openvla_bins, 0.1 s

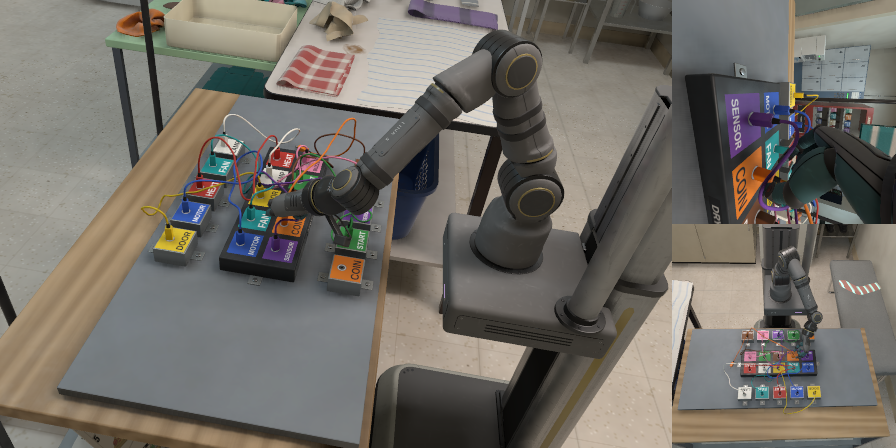R -99 -19 1098, -13 15 98, -99 -4 -12, 16, tips 13 19 105, 13 59 105, 5 36 62. Base. Camera 780, 9 -77 -63

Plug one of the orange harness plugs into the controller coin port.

129 126 120 128 128 128 50 128 130 128 128 128 128 128 128 128 128 128 128
